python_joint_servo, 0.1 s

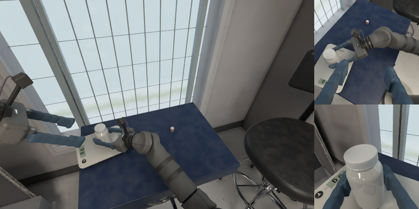R joints 15 0 -21 90 -148 47 -53, 629 64 836, 64 70 -32, 74 -68 0, 54. L joints 44 35 -20 128 123 -121 -144, 456 105 1078, 23 -63 -74, -94 -34 0, 70. Camera 100 -26 1435, 72 -24 -65, -31 -95 0
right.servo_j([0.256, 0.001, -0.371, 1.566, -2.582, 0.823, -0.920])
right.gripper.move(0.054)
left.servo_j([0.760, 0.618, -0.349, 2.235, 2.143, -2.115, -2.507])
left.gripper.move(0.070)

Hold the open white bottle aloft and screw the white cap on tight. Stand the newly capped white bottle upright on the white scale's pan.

right.servo_j([0.255, 0.001, -0.372, 1.558, -2.575, 0.816, -0.925])
right.gripper.move(0.048)
